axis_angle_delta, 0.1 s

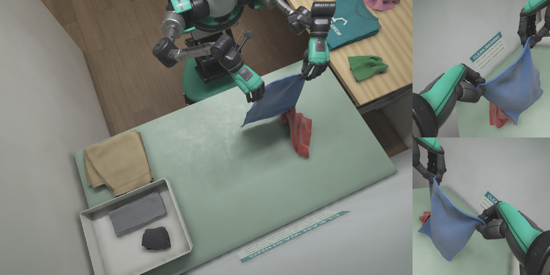R 677 -109 381, 24 20 -95, 89 33 30, 0, tips 19 46 122, 24 59 127, 4 51 124, -12 49 122, -27 51 109. L 678 88 381, 25 -20 -95, -90 31 -30, 0, tips 17 -47 121, 25 -56 126, 4 -53 125, -13 -48 121, -28 -50 109. Base. Camera 997 -421 1206, -27 9 -96, 38 92 -2

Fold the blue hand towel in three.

right position: 0.0 0.0 0.0; thumb: 0.1 2.7 -1.6; index: -0.4 -2.2 -1.0; middle: 0.1 -0.6 -0.4; ring: 0.0 0.0 0.0; little: 0.0 0.0 0.0
left position: 0.0 0.0 0.0; thumb: 0.3 -2.4 -1.4; index: -0.6 2.1 -1.0; middle: 0.1 0.9 -0.5; ring: 0.0 0.0 0.0; little: 0.0 0.0 0.0
base: 0.6 -0.8 0.0
